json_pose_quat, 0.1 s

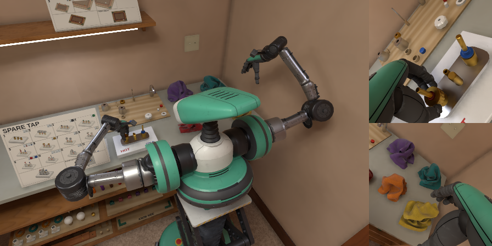R 331 -372 388, 0 0 -100, 100 0 0, 96, tips 15 -12 123, 21 106 124, 4 106 125, -13 107 122, -28 104 102. L 476 292 81, -1 1 -100, -93 37 1, 27, tips 16 -26 124, 24 -68 126, 5 -68 125, -10 -41 57, -21 -41 52. Base. Camera -438 318 920, 69 -29 -66, -39 -92 0
{"right": {"position": [0.331, -0.372, 0.388], "rotation": [0.000, 0.707, 0.707, -0.001], "gripper": 0.096, "thumb": [0.015, -0.012, 0.123], "index": [0.021, 0.106, 0.124], "middle": [0.004, 0.106, 0.125], "ring": [-0.013, 0.107, 0.122], "little": [-0.028, 0.104, 0.102]}, "left": {"position": [0.476, 0.292, 0.081], "rotation": [0.000, 0.563, -0.827, -0.008], "gripper": 0.027, "thumb": [0.016, -0.026, 0.124], "index": [0.024, -0.068, 0.126], "middle": [0.005, -0.068, 0.125], "ring": [-0.010, -0.041, 0.057], "little": [-0.021, -0.041, 0.052]}, "base": [0.000, 0.000, 0.000]}

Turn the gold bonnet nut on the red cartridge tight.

{"right": {"position": [0.331, -0.371, 0.388]}, "left": {"position": [0.476, 0.293, 0.080], "rotation": [0.004, 0.375, -0.927, -0.006], "gripper": 0.012, "thumb": [0.017, -0.055, 0.114], "index": [0.022, -0.053, 0.121], "middle": [0.005, -0.056, 0.120], "ring": [-0.011, -0.042, 0.056]}, "base": [0.000, 0.000, 0.001]}
